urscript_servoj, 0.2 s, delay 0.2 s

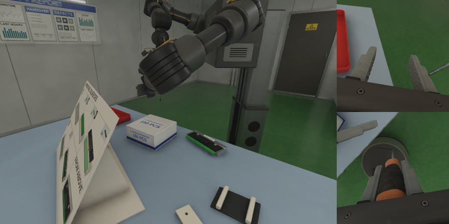R joints 110 2 -110 122 -64 6 7, 381 -35 220, 2 1 -100, 37 -93 0, 29. L joints 61 42 -99 121 -5 -24 71, 462 30 152, 37 -80 -47, -87 -47 11, 54. Torso joints 801. Base. Camera 315 923 392, 2 -93 -36, -100 -2 0
servoj([1.9161, 0.0321, -1.9210, 2.1353, -1.1094, 0.1017, 0.1164]) # right
rq_move(188) # right
servoj([1.0635, 0.7345, -1.7248, 2.1085, -0.0823, -0.4105, 1.2394]) # left
rq_move(130) # left
set_torso([0.801])
set_base([0.000, 0.000, 0.0000])

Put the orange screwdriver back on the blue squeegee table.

servoj([1.9157, 0.0326, -1.9226, 2.1351, -1.1096, 0.1017, 0.1113]) # right
rq_move(254) # right
servoj([0.7604, 0.8123, -1.7150, 2.2396, 0.3290, -0.1947, 0.7081]) # left
set_base([0.000, 0.000, 0.0002])
